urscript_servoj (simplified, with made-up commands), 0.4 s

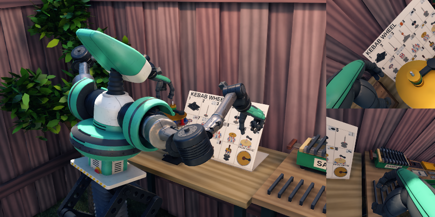R joints 78 114 -52 132 -90 66 -132, 391 -392 302, 5 16 -99, 94 -34 -1, 34, tips 15 22 124, 24 71 126, 6 71 126, -10 40 66, -22 39 59. L joints 149 57 -117 133 86 -70 70, 425 129 311, 0 -1 -100, -100 10 0, 50, tips 15 -14 125, 24 -79 126, 7 -79 125, -9 -40 66, -21 -39 59. Torso joints 226. Base. Camera -680 -1113 888, 62 70 -36, 74 -67 -5
right: servoj([1.3592, 1.9880, -0.9062, 2.2988, -1.5684, 1.1473, -2.3037])
right: rq_move(165)
right: set_thumb([0.015, 0.022, 0.124])
right: set_index([0.024, 0.071, 0.126])
right: set_middle([0.006, 0.071, 0.126])
right: set_ring([-0.010, 0.040, 0.066])
right: set_little([-0.022, 0.039, 0.059])
left: servoj([2.6011, 0.9898, -2.0417, 2.3183, 1.5003, -1.2207, 1.2295])
left: rq_move(122)
left: set_thumb([0.015, -0.014, 0.125])
left: set_index([0.024, -0.079, 0.126])
left: set_middle([0.007, -0.079, 0.125])
left: set_ring([-0.009, -0.040, 0.066])
left: set_little([-0.021, -0.039, 0.059])
set_torso([0.226])
set_base([0.000, 0.000, 0.0000])

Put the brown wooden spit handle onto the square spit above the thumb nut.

right: servoj([1.3598, 1.9884, -0.9048, 2.2992, -1.5682, 1.1488, -2.3034])
right: rq_move(166)
right: set_thumb([0.015, 0.023, 0.124])
right: set_little([-0.021, 0.040, 0.059])
left: servoj([2.4743, 1.3354, -2.1124, 2.3335, 1.3129, -1.1884, 0.9403])
left: rq_move(121)
left: set_index([0.024, -0.080, 0.126])
left: set_ring([-0.010, -0.040, 0.065])
set_base([0.000, 0.000, -0.0002])
